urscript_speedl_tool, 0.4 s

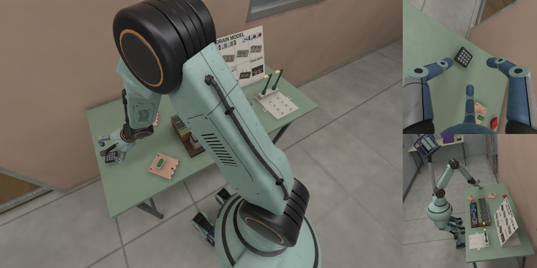R -365 602 323, -68 73 5, -31 -34 89, 72, tips 0 -44 146, 38 22 147, -38 22 147. Base. Camera 704, 0 84 55, 100 0 0

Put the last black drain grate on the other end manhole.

speedl(in_tool([0.031, 0.025, 0.114, 0.35, 0.22, -0.42]), a=5)
rq_move(125)
set_thumb([0.000, 0.000, 0.000])
set_index([0.000, 0.000, 0.000])
set_middle([0.000, 0.000, 0.000])
set_base([0.000, 0.000, 0.000])
